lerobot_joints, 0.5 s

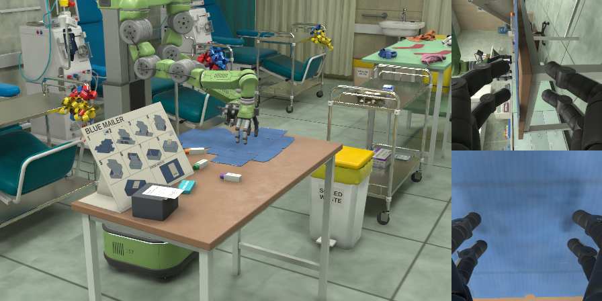R joints -3 19 57 17 38 -115 -49, 614 -168 36, 0 1 -100, 0 100 1, 100, tips 19 -58 147, 18 58 146, -18 58 146, -18 -58 147. L joints 48 -23 66 16 129 -151 -65, 361 194 2, 25 -96 -11, -3 11 -99, 38, tips 18 27 146, 18 -27 146, -18 -27 146, -18 27 146. Torso joints 684. Base. Camera 1568 -2400 794, -41 86 -32, 90 43 0
{"right_j1.pos": -3.0, "right_j2.pos": 19.3, "right_j3.pos": 57.0, "right_j4.pos": 17.1, "right_j5.pos": 38.3, "right_j6.pos": -114.6, "right_j7.pos": -49.0, "right_grip.pos": 79, "right_thumb_x.pos": 18.7, "right_thumb_y.pos": -57.7, "right_thumb_z.pos": 146.5, "right_index_x.pos": 18.4, "right_index_y.pos": 58.0, "right_index_z.pos": 146.5, "right_middle_x.pos": -18.4, "right_middle_y.pos": 57.7, "right_middle_z.pos": 146.5, "right_ring_x.pos": -18.4, "right_ring_y.pos": -57.7, "right_ring_z.pos": 147.0, "left_j1.pos": 47.6, "left_j2.pos": -22.7, "left_j3.pos": 66.2, "left_j4.pos": 15.9, "left_j5.pos": 128.8, "left_j6.pos": -151.2, "left_j7.pos": -64.8, "left_grip.pos": 30, "left_thumb_x.pos": 18.4, "left_thumb_y.pos": 26.9, "left_thumb_z.pos": 146.4, "left_index_x.pos": 18.4, "left_index_y.pos": -26.9, "left_index_z.pos": 146.3, "left_middle_x.pos": -18.4, "left_middle_y.pos": -26.9, "left_middle_z.pos": 146.3, "left_ring_x.pos": -18.4, "left_ring_y.pos": 26.8, "left_ring_z.pos": 146.3, "t1.pos": 683.8, "forward.pos": 0.0, "left.pos": 0.0, "turn_left.pos": 0.0}

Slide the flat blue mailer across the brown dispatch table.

{"right_j1.pos": -1.3, "right_j2.pos": 24.3, "right_j3.pos": 48.4, "right_j4.pos": 16.9, "right_j5.pos": 34.9, "right_j6.pos": -108.7, "right_j7.pos": -53.8, "right_grip.pos": 79, "right_thumb_x.pos": 18.9, "right_thumb_y.pos": -58.1, "right_thumb_z.pos": 146.6, "right_index_x.pos": 18.4, "right_index_y.pos": 58.7, "right_index_z.pos": 146.1, "right_middle_x.pos": -18.4, "right_middle_y.pos": 57.5, "right_middle_z.pos": 146.6, "right_ring_x.pos": -18.4, "right_ring_y.pos": -57.5, "right_ring_z.pos": 146.9, "left_j1.pos": 47.5, "left_j2.pos": -22.6, "left_j3.pos": 66.0, "left_j4.pos": 16.0, "left_j5.pos": 128.7, "left_j6.pos": -151.0, "left_j7.pos": -64.9, "left_grip.pos": 30, "left_thumb_x.pos": 18.4, "left_thumb_y.pos": 27.1, "left_thumb_z.pos": 146.5, "left_index_x.pos": 18.4, "left_index_y.pos": -27.2, "left_index_z.pos": 146.4, "left_middle_x.pos": -18.4, "left_middle_y.pos": -27.2, "left_middle_z.pos": 146.4, "left_ring_x.pos": -18.4, "left_ring_y.pos": 27.1, "left_ring_z.pos": 146.4, "t1.pos": 683.8, "forward.pos": -0.1, "left.pos": 0.0, "turn_left.pos": 0.0}
